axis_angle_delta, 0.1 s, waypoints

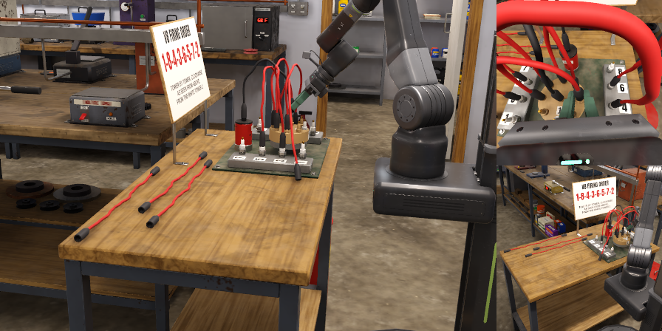R 443 -313 156, 66 10 -74, 15 -99 0, 16. Base. Camera 190 1677 576, 19 -94 -30, -98 -20 2

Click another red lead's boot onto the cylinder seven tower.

position: -0.1 -0.1 0.0; rotation: 0.08 0.90 0.44 0.3; gripper: 0.0
base: 0.0 0.0 0.0
